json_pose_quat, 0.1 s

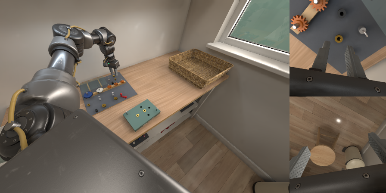R 401 -341 1071, 0 0 -100, 96 29 0, 110. L 535 622 910, 0 0 -100, -19 98 1, 30. Base. Head 33 49. Camera 115 41 1392, 55 36 -75, 55 -83 0
{"right": {"position": [0.401, -0.341, 1.071], "rotation": [0.003, -0.597, -0.802, 0.000], "gripper": 0.110}, "left": {"position": [0.535, 0.622, 0.910], "rotation": [0.002, 0.094, -0.996, -0.003], "gripper": 0.030}, "base": [0.000, 0.000, 0.000], "head": [0.583, 0.853]}

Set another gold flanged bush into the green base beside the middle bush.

{"right": {"position": [0.402, -0.339, 1.071], "rotation": [0.003, -0.597, -0.802, 0.001]}, "left": {"position": [0.534, 0.624, 0.909], "rotation": [0.001, 0.094, -0.996, -0.001]}, "base": [0.000, 0.000, 0.002]}
